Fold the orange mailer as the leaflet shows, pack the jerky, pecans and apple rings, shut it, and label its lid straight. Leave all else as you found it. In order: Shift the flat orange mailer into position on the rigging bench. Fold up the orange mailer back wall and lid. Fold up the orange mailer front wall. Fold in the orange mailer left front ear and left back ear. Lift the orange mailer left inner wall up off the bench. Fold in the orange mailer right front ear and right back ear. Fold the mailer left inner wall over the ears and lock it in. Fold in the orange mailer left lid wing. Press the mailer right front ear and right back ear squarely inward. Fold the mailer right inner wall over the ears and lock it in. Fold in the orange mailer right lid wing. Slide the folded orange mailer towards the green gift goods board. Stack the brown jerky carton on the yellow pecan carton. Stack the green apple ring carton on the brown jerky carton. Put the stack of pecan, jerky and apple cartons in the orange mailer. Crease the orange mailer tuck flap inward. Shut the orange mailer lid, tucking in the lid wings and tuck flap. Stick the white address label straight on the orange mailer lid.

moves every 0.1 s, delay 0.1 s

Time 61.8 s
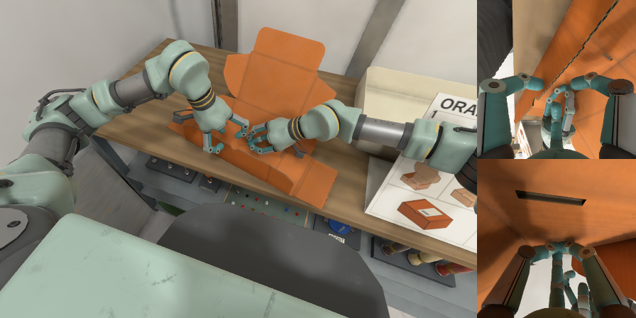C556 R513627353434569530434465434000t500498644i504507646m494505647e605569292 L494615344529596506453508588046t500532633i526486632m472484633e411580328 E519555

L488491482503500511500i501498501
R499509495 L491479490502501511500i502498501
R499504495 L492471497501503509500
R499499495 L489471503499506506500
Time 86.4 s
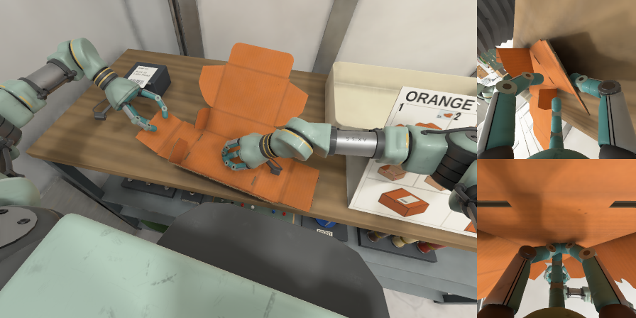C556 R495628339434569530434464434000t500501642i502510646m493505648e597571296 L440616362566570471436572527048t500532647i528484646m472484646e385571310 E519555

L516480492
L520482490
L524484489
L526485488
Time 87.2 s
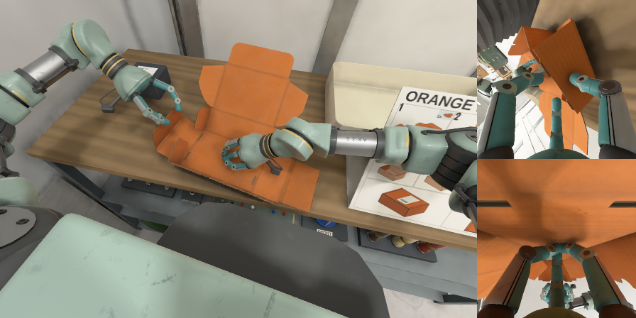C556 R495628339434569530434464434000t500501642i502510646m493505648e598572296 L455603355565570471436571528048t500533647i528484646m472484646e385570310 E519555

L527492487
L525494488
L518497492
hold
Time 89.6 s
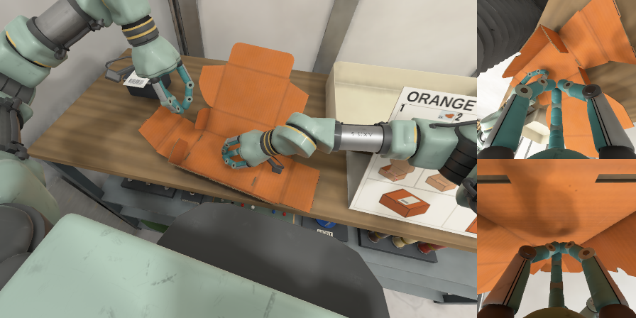C556 R495622337434570529433464435000t500499644i502509646m493504648e599567296 L469587346522597487421525556005t500511647i509495646m491495646e398557324 E519555

R520465490t500522483i470475468m536479465 L529508490509508513500
R533470485499500499500t500517488i476479477m530483474 L524514491507507511500
R542474481t500511492i482484484m524487482 L518522493505505508500
R546477479499499499500t500505496i490488492m516492490e539476472 L510531495503503504500
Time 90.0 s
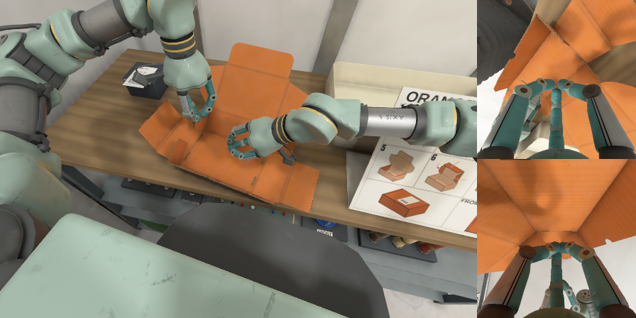C556 R502609334435570529433465435000t500499644i502509646m493504648e605556294 L479591343504600497425505566006t500511647i509495647m490495647e411554333 E519555

R546477478500499499500t500499500i498494498m507497496 L504538497
R546477478500500498500t500498500i499495499m506498497 L500542498501501500500
R540480481499500498500i498496498m506499497 L500542499
R524488488 L500543499
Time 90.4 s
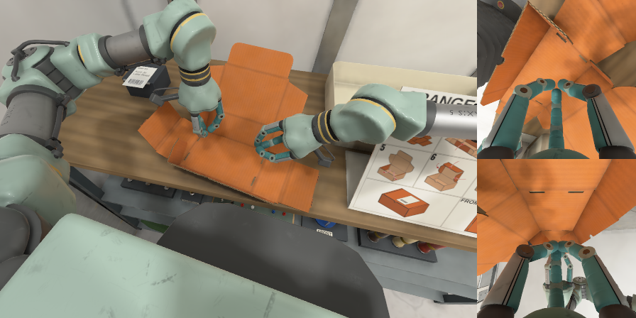C556 R519601327436571529433465435000t500495645i504507647m492504648e620548282 L481605343500600500427500568006t500511647i509495647m490495647e413561333 E519555

R509495495 L500537499
L500522499
hold
L500500499
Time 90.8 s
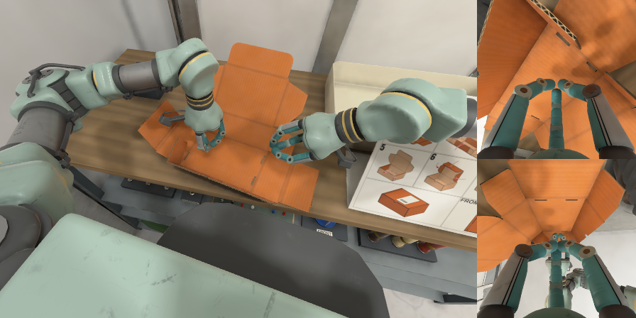C556 R525598325436572528432465435000t500494644i505507647m492504648e625545277 L481618343500600500427500569006t500511647i509495647m490495647e412570331 E519555

hold
hold
L500507498500499500500
L500515497
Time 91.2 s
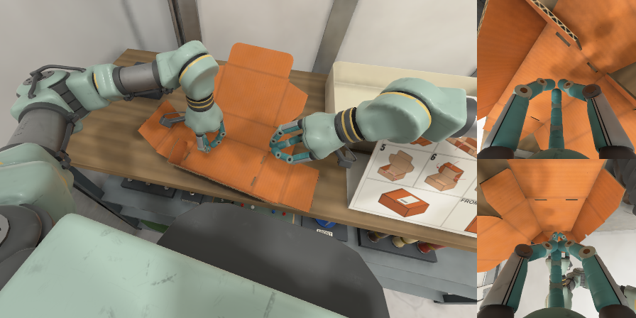C556 R525598325436572528432465435000t500494644i505507647m492504648e625545277 L481619343500600500427500569006t500511647i509495647m490495647e412570331 E519555

L500519496
L501517497
L501514497
L500511498
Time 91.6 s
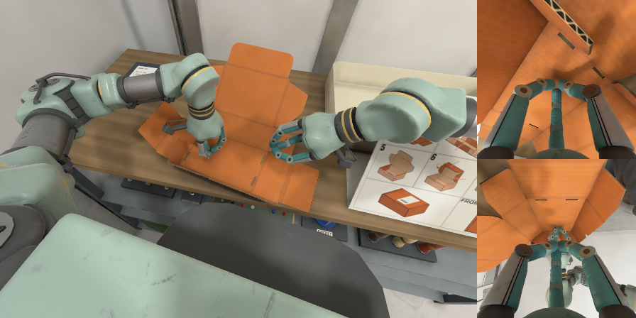C556 R525598325436572528432465435000t500494644i505507647m492504648e625545277 L481625342500600500427500568006t500511647i509495647m490495647e412574330 E519555

L500509499
L500511499
L500512499
hold
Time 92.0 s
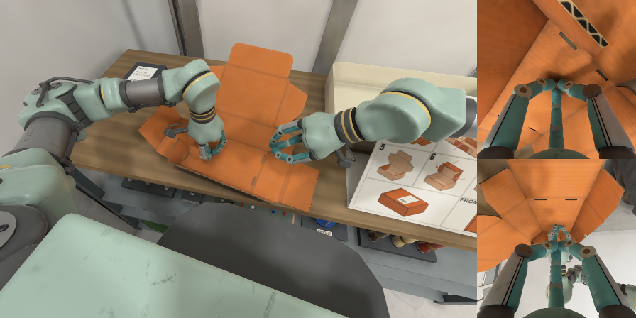C556 R525598325436572528433466435000t500494644i505507647m492504648e625546278 L481627343500600501427500568006t500511646i510495646m491495646e412575331 E519555

hold
Rm505499498
Rt500487505i510505505m492507504
Rt500451509i542523508m459526507 Li500500501
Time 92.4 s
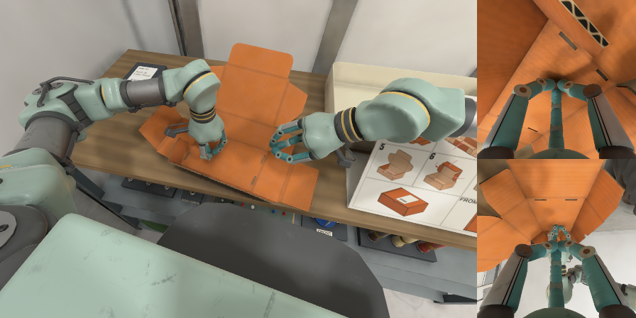C556 R525598325436572528432465435000t500494645i505507647m492504648e625546278 L481627343500600501427500568006t500511646i510494646m491494646e412575331 E519555

Rt500415495i569539497m430542494
Rt500413477i570539484m427542479
Ri555530473m451528476
Rt500478485m476513483 Lt500501501m499500501
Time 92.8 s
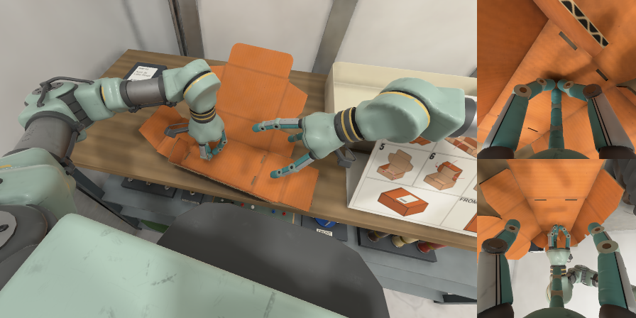C556 R525598325436572528433465435142t500414644i566541650m431541648e625546278 L481627343500600501427500568006t500511646i510494646m491494646e412575331 E519555

Rt500493493i513506489m488506489 Li500500502
Rt500496495i505502495 Lt500501502m499500502
Rt500498496i502500498
Rt500499499
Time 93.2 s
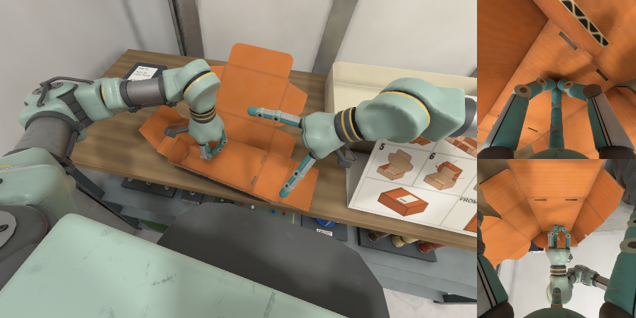C556 R525598325436572528433465435142t500391628i595556630m405555630e625546278 L481627343500600501427500568005t500511646i509495646m491495646e412575331 E519555

R502506500500500501500t500501500
R507523500501500503500m500499500
R510537500503500505500t500501500e511532487
R507540500504500507500e509537487
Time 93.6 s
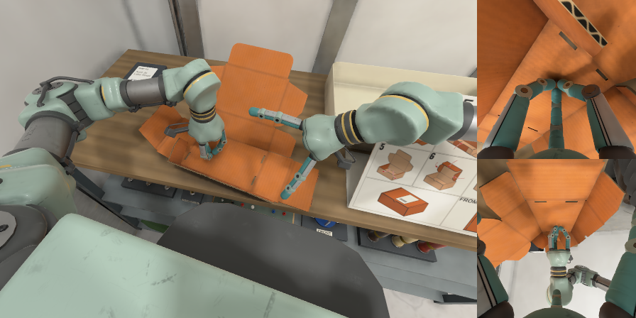C556 R527603325435570528433465434142t500392627i596556629m404555629e627552276 L481627343500600501427500568005t500511647i509495647m491495647e413575331 E519555

R503536500504500507500e505536489 Li501499501
R499534499504500507500e503535490
R498528500504500506500
R494518502503500506500 Lm498499501
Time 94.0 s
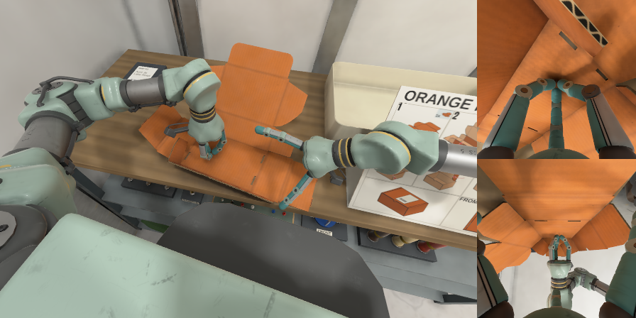C556 R528615325429564531436462433142t500391627i596556629m404555629e628562273 L481627343500600501427500568005t500511647i509495647m491495647e412575331 E519555

R491508504503500505500
R489501505502500505500 Lt500501501
R490498505502500504500 L499512499499500500500t500502501
R492496503501500504500 Lt500502501
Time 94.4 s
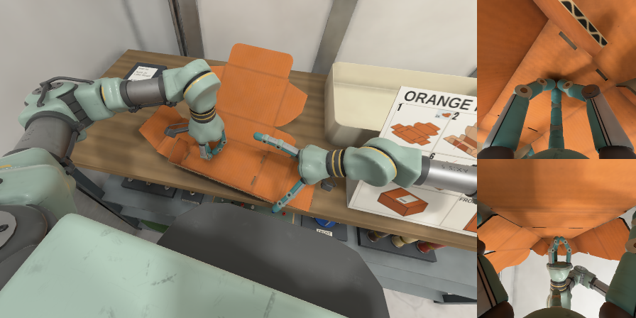C556 R525620326425557533439461431142t500391627i596556629m404555629e627569272 L481627343500600501427499568005t500510647i510495647m491494647e412575331 E519555

R494494501 Lt500502501m498500501
R496492500500500503500i498499501 Lt500502501
R497492499
R498494499i497500502
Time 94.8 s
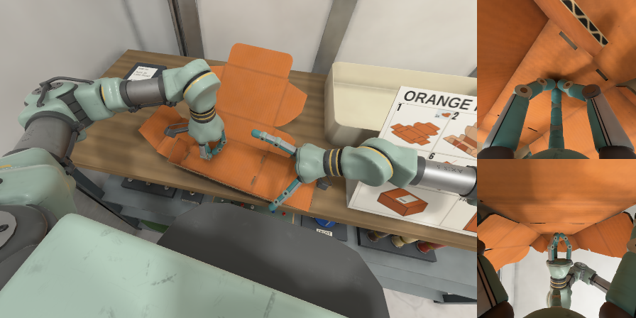C556 R523619327423554534441459431142t500391627i597555627m404555629e627571272 L481627343500600501426500568005t500511647i510495647m491495647e412575331 E519555

Rt500499500 Lm497499501
Lt500502501
Ri499501500 Li501498501
Rt500501500
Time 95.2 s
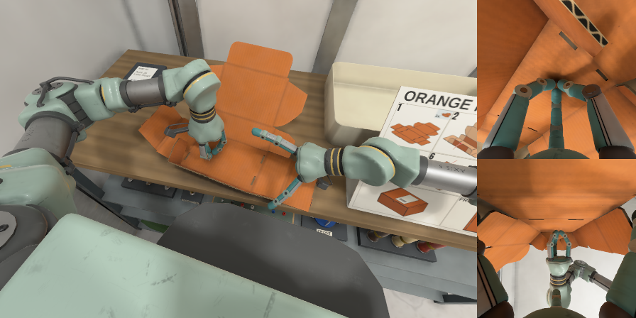C556 R523617327422553534442458431142t500390627i596555629m404555629e627570272 L481627343500600500426500568005t500511646i510495646m491495646e412575331 E519555

Rm507496505 Lt500502501
R500498499m512494508
R501496498m512494508
R502496498m511494508
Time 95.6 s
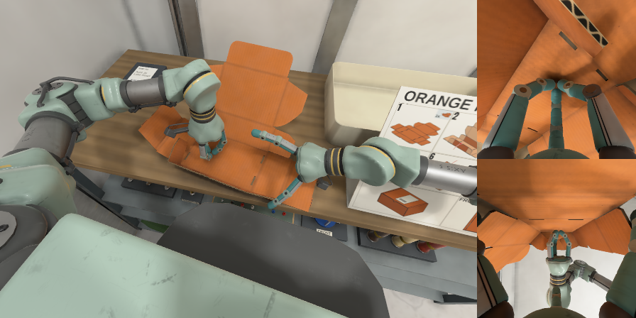C556 R523617327422553534442458430142t500391627i595554629m410551633e627570272 L481627343500600501426500568006t500511646i510494646m491494646e412575331 E519555

R502496499i501501499m510494508
R501495499499500498500m509495507
R499494500498500497500m509495507
R498493500498500496500m510494505 Lt500503502
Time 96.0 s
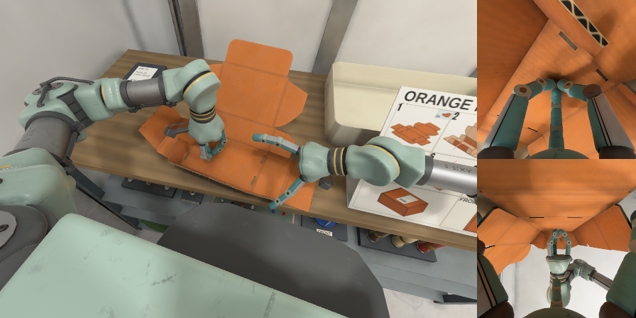C556 R524616326422553534441458431142t500391627i595555629m423545642e628569271 L481627343500600501426500568006t500511646i510494646m491494646e412575331 E519555

R498493500498500496500m511494503 Li500499502
R497494501499500496500m510494501 Lm497500502
R496495502499500496500m510494500
R495496502498500496500m509495499
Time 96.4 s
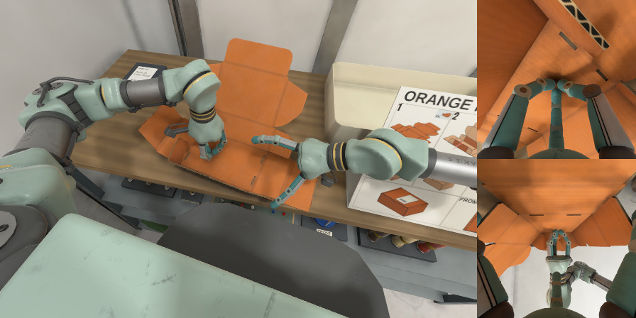C556 R523614326426558532439460432142t500391627i595555629m437537647e627566274 L481627343500600500426500568005t500511646i510495646m491495646e412575331 E519555

R495496502498500497500m509495499 L499512499
R495498502498500497500m509495500e493492510 Li501498502m496499502
R495499502499500497500m510494500e494492509
R495500502499500496500t500508506i490495509m511493501
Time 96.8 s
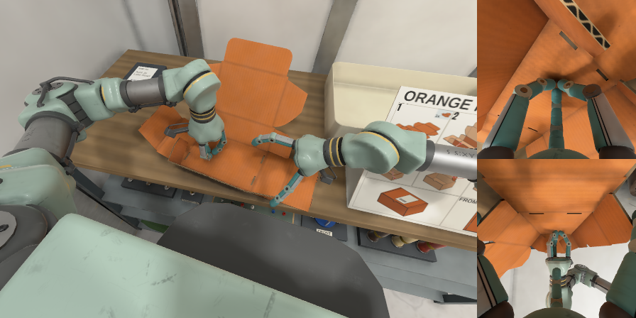C556 R522613327428562531437461433142t500391627i596554628m447531646e625563276 L481627343500600500426500568005t500511646i510495646m491495646e412575331 E519555

R495500502499500496500t500518511i476488516m525485497
R494500502499500497500t500528514i461480521m537479490 Li501497502
R495501502499500498500t500522511i463482518
R496501502499501499500t500532512i459478509m525486488 Lm496498502
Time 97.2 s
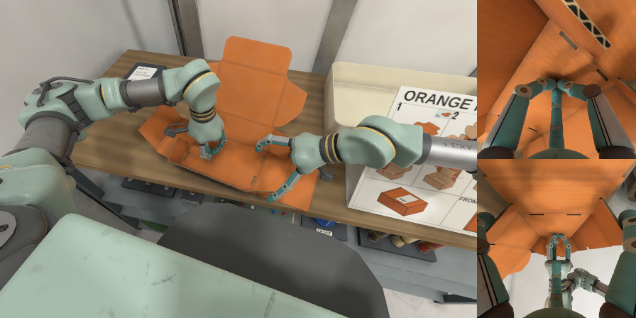C556 R521613327431566529436463433128t500407637i580545641m472516644e623560279 L481627343500600501426500568005t500511646i510495646m491495646e412575331 E519555

Rt500535511i463479504m516491492
Rt500538507i466478501m513492493
R499500500500500500500t500533497i473482494m512493496
Rt500527492i479486488m516491497
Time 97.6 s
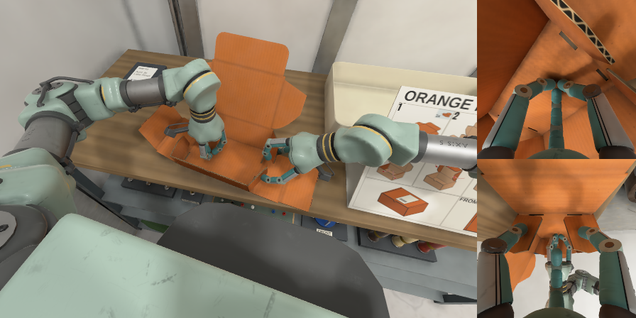C556 R521613327432567529435463434050t500446651i537520651m498501632e623560280 L481627343500600500426500568005t500511646i510495646m491495646e412575331 E519555

Rt500518493m515491499
R497500501t500501500i500501500m502499501 Li501497502
R494500502t500487506i511507509m491505500
R491500503t500484505i513508509m487507500
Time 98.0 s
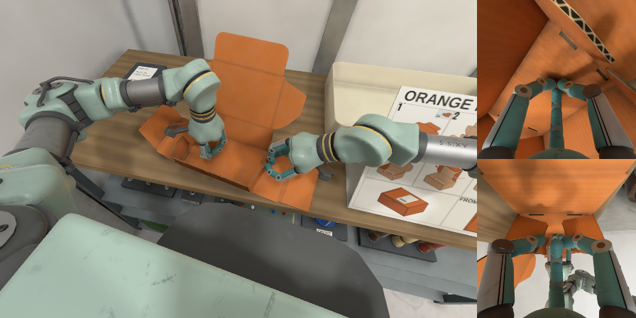C556 R521613327432567530435463434026t500471644i518507641m513493631e622560280 L481627343500600500426500568005t500511646i510495646m491495646e412575331 E519555

R490500504t500487503i511507505m489506501 Li501496502
R489500505t500491500i507505501m493504502 Lt500503502
R487500506500500499500t500493499i510508499m482511509 Lm495498503
R486500506t500490497i514512497m470518513
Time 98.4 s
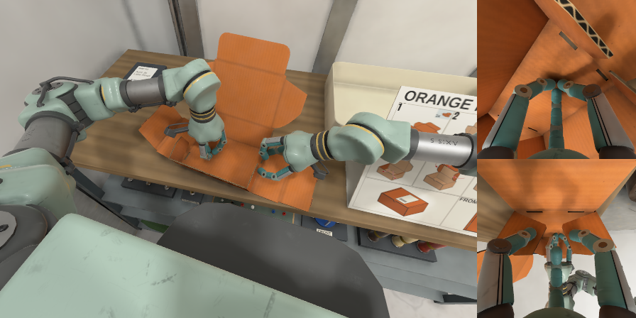C556 R517613329432567529435463434041t500452650i532515649m499501632e619562283 L481627343500600500426500568005t500511646i510495646m491495646e412575331 E519555

R485500507499500498500t500484496i520516495m462522512
R485500506t500486496i518514495m470517507 Li501496503
R485500506t500491497i513510496m481511502e485497513
R485501506500500499500i506506498m490506501
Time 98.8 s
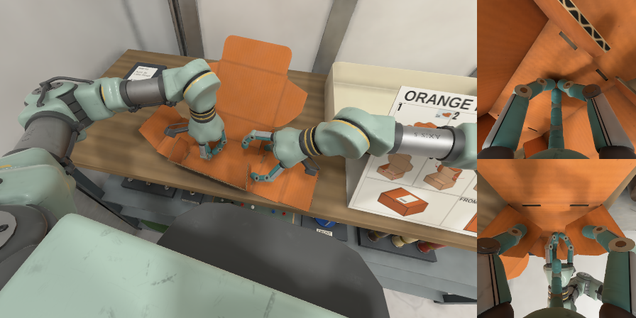C556 R512613331433569529434464434096t500436645i552529645m461523646e614561288 L481627343500600501426500568005t500511647i509495647m491495647e412575331 E519555

R485501506t500500499i502503500m495503500 Lt500503502
R488500505t500503501i498501501
R493500503500500500500t500511503i493496503m502499500
Rt500519502i481489502m513492499
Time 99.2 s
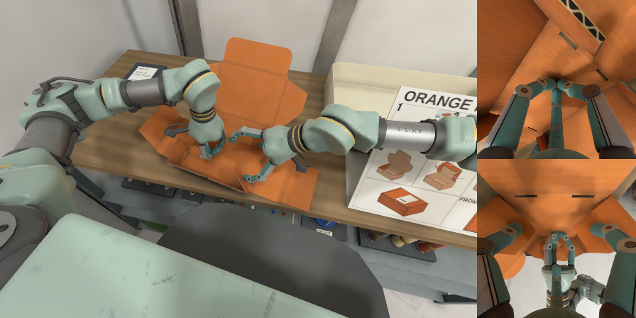C556 R507614333434569529434464434104t500436645i555532644m454527647e610561291 L481627343500600500427500568005t500511647i509495647m491495647e412575331 E519555

Rt500528499i469481498m527485494 Li502496502
Rt500533493i459476489m537479486
Rt500520496i474485492m521488493 Lm494497502
R500499500t500501500i497499500m498501502
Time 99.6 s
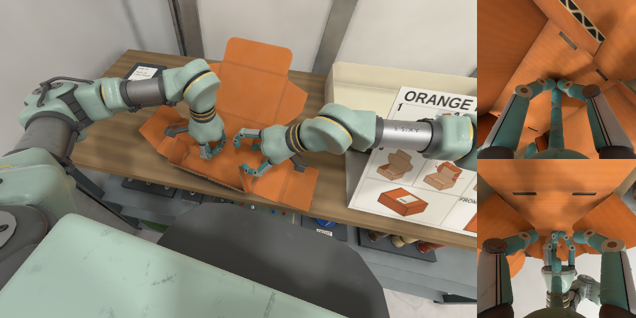C556 R507614333434569529434464434043t500465644i526514643m479513641e610561291 L481627343500600500427500568005t500511647i509495647m491495647e412575331 E519555

Rt500487504i515509507m482510508 Lt500504502i502496502m494498502
Rt500484504i520512507m479512507
Rt500485503i517510504m484509504
Rt500487502i512508502m488507502
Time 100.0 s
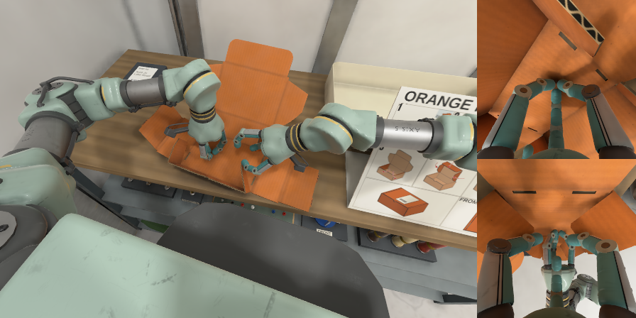C556 R507614333434569529434464434049t500465644i527515645m472516645e610561291 L481627343500600501426500568006t500510647i509494647m490494647e413575331 E519555

Rt500487502i512506502m492505501 Lt500505502
Rt500488501i512506501m493504500
Rt500488501i510504501
Ri506503500m496502500 Lt500505502
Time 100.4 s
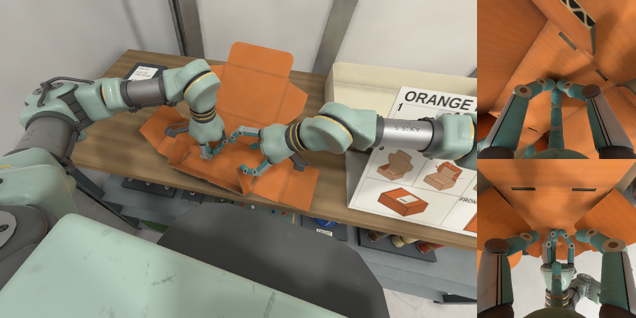C556 R506613333434569529434465433070t500460646i538522646m460523647e610561292 L481627343500600501427500568006t500510646i509494646m490494646e413575331 E519555

Rt500488501i504502500
Ri503502500m498501500
Rm498501500 Lm496499503
Rt500488501i502502500
Ri502502500
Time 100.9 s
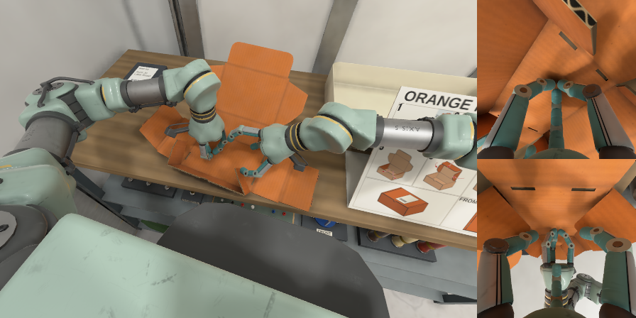C556 R506613333434569529435465433078t500459646i543525647m456526647e610561292 L482627343500600501427500568006t500511646i510495646m490494646e413575331 E519555

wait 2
R507504500t500488501 Lt500505503
R514503497499501501500
R521503494499501502500
R526505493499501503500
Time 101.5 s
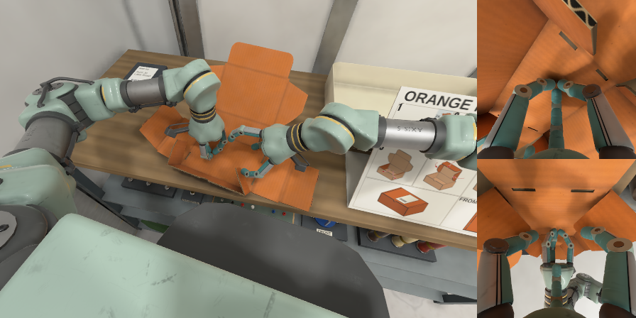C556 R508612332433569529435465433079t500459646i544525646m455526647e612561291 L482627343501600501426500568006t500511647i510495646m490494647e413575331 E519555

R528507492499501504500i501501500
R528508492500501505500e526507474
R527509492500501505500e524506474
R526509492500500505500e521505475
